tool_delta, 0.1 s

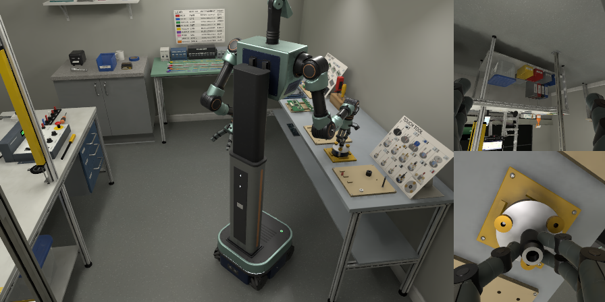R 691 1008 1685, -3 100 -3, -78 -4 -63, 17, tips 0 -17 145, 12 17 147, -12 17 146. L -51 1083 1784, -59 65 -48, 63 0 -78, 126, tips 0 75 145, 12 -74 147, -12 -74 147. Base. Camera 1964, 0 54 84, 100 1 0

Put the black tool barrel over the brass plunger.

R500500507500500500485t500516494i500488496m500488496 L500500500500500500500
